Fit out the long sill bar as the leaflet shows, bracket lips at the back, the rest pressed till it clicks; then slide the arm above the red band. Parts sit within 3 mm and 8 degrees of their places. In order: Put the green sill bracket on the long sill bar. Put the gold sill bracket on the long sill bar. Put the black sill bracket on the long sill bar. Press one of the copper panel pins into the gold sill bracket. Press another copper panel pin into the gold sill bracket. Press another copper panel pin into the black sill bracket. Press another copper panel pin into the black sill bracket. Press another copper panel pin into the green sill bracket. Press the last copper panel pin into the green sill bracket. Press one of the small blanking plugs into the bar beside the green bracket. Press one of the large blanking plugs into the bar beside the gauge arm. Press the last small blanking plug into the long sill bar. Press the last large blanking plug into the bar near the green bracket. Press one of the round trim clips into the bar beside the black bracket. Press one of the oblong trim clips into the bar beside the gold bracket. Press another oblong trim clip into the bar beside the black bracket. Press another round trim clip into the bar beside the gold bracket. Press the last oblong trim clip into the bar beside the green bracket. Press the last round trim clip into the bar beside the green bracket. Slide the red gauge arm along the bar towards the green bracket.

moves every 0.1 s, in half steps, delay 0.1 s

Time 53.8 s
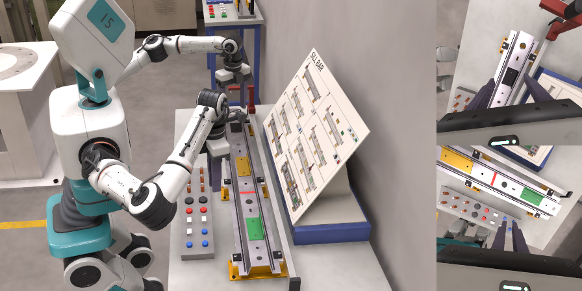C534 R499701492500600500534500406016e467666432 L515713625500600500586499551083e443656645

L484480509501564501500
L483480508500564503500
L483480508499566501500
L482480510500566500500
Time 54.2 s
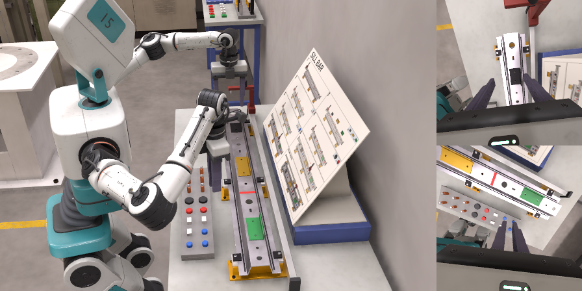C534 R499701492500600500534500406016e467666432 L511708627500600500600500503083e441655648

L482482510500564500500e485490513
L481482509500564500500
L481482509500566500500
L482482510501566501500
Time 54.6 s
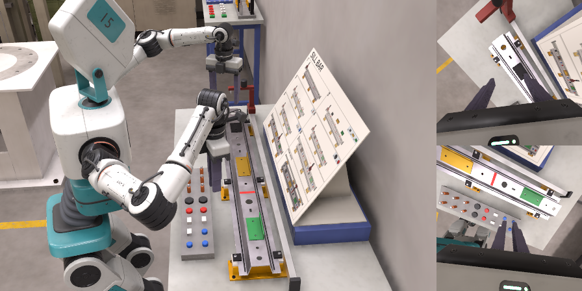C534 R499701492500600500534500406016e467665432 L507704629501600500589499454083e437653652

L482484510501564501500
L481484509500562500500
L481488509500558500500
L482492510500548500500
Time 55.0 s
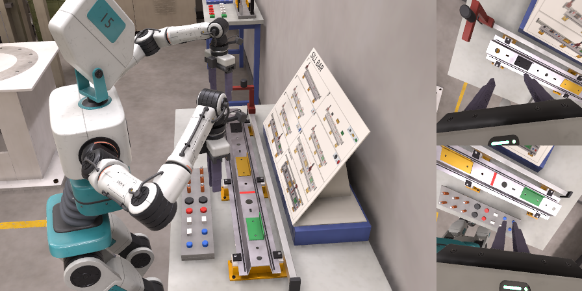C534 R499701492500600500534500406016e467665432 L503700631501600500557500418083e435653655

L487500506501536501500
L494510503501524501500
L500510500499514501500
L500506500
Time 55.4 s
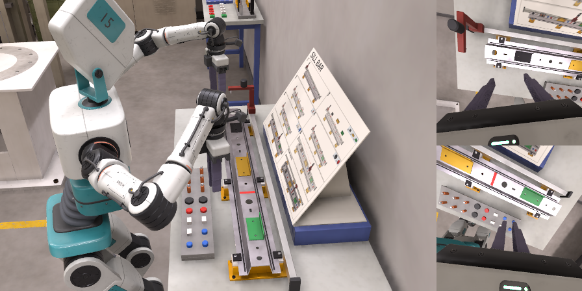C534 R499701492500600500534500406016e467665432 L500701632500600500534500406083e433654658

L500502500500500500500
L500500500
hold
B497500495
